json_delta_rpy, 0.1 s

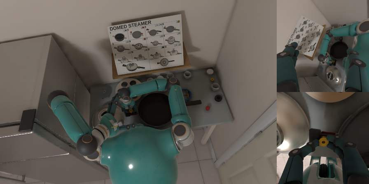R 347 48 946, -1 0 -100, 15 -99 0, 18, tips 0 -18 145, 12 17 146, -12 17 147. L 103 10 1434, 70 -55 -45, -67 -29 -68, 126, tips 0 75 145, 12 -74 147, -12 -74 147. Base. Camera -279 -93 2178, 53 5 -85, -11 -99 -12

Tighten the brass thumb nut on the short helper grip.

{"right": {"position": {"x": 0.4, "y": 0.1, "z": -0.1}, "rotation": {"roll": -0.2, "pitch": 0.0, "yaw": -12.0}, "grip": 0.03}}
